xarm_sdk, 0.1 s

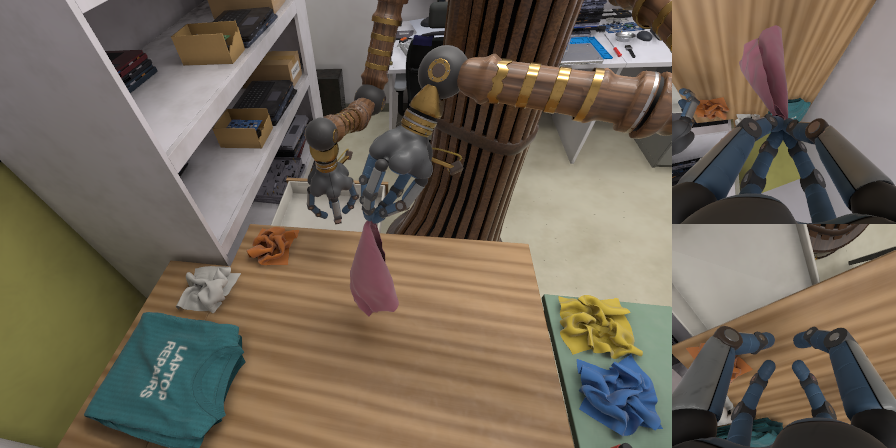R 585 -66 937, 0 0 -100, 50 87 0, 44, tips 0 -32 179, 32 0 179, 0 32 179, -32 0 179. L 673 199 1189, 54 -8 -84, -1 99 -10, 1, tips 0 9 180, 13 0 181, 1 -11 179, -9 -1 179. Base. Camera 1010 542 1699, -38 -55 -74, -74 66 -11
right.set_servo_cartesian([585.4, -65.6, 936.9, 180.0, -0.1, 150.1])
right.set_gripper_position(193)
right.move_thumb(0.0, -32.2, 178.9)
right.move_index(31.8, 0.4, 178.6)
right.move_middle(-0.3, 31.8, 178.5)
right.move_ring(-32.4, -0.1, 178.9)
left.set_servo_cartesian([673.2, 198.6, 1188.8, -173.1, 32.7, -175.6])
left.set_gripper_position(5)
left.move_thumb(0.0, 9.3, 179.5)
left.move_index(12.7, 0.0, 180.8)
left.move_middle(0.7, -11.3, 179.3)
left.move_ring(-9.0, -1.1, 178.9)
base.move(0.0, 0.0, 0.0)

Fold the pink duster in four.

right.set_servo_cartesian([585.6, -65.8, 936.8, 180.0, -0.1, 150.1])
right.set_gripper_position(194)
right.move_thumb(0.0, -31.9, 178.8)
right.move_index(31.9, 0.4, 178.6)
right.move_middle(-0.3, 32.2, 178.7)
right.move_ring(-32.5, -0.1, 178.8)
left.set_servo_cartesian([677.2, 194.5, 1188.7, -177.0, 33.1, -183.2])
left.set_gripper_position(0)
left.move_thumb(0.0, -7.9, 169.0)
left.move_index(-14.7, 0.0, 163.5)
left.move_middle(-0.1, 12.2, 164.1)
left.move_ring(13.8, 0.2, 164.0)
base.move(0.1, 0.1, 0.0)
